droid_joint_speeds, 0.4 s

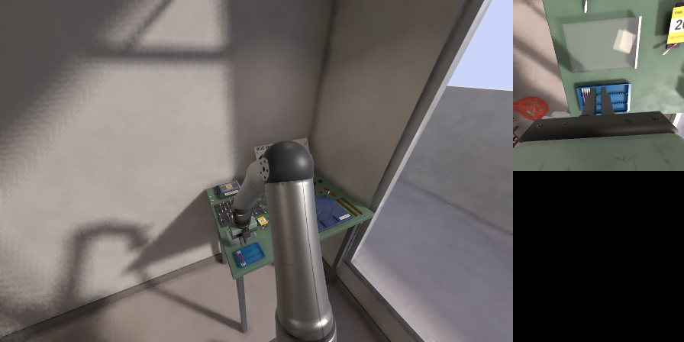R joints 17 28 15 120 -13 33 6, 474 -32 50, 0 0 -100, 2 -100 0, 7. Torso joints 536. Base. Camera 14 113 719, 77 -35 -53, -41 -91 0

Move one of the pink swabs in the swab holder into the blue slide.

[0.11, 0.34, -0.02, -0.71, 0.00, 0.37, -0.20, 0.83, 0.000, 0.000, 0.000, 0.000]
